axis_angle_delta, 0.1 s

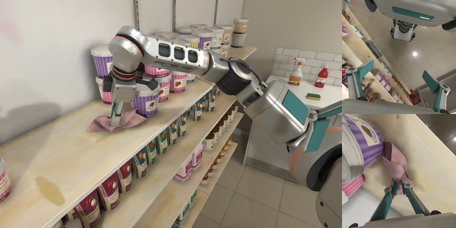R 664 -515 1353, 24 -30 -92, -7 94 -33, 14. L 341 -24 1489, 0 0 -100, 0 100 0, 144. Camera 627 114 1713, -20 -85 -49, -97 23 1

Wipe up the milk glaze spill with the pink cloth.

right position: 2.5 -3.7 -0.4; rotation: -0.17 -0.71 -0.69 5.8; gripper: 0.8
left position: 0.1 -0.1 0.0; rotation: 0.87 0.39 -0.30 0.1
